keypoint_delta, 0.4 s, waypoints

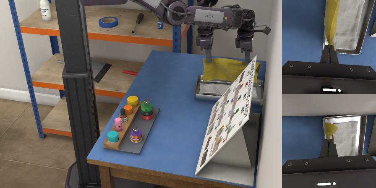R 432 845 1554, 15 99 -4, -22 0 -98, 2. L 269 845 1591, 15 99 -4, -22 -1 -98, 2. Base. Camera 1755, -2 54 84, 100 4 0

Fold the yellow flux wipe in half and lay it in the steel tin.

R500506500502499505500499496 L500505499499501498501500507 B500500500
